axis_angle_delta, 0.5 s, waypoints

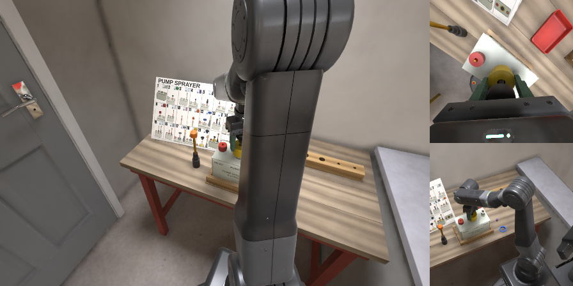R 452 167 185, 0 0 -100, 69 -73 0, 57. Base. Camera -92 34 676, 69 30 -66, 40 -92 0

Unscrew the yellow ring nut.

position: 0.0 0.0 0.0; rotation: 0.00 0.00 1.00 32.9; gripper: 4.7
base: 0.0 0.0 0.0
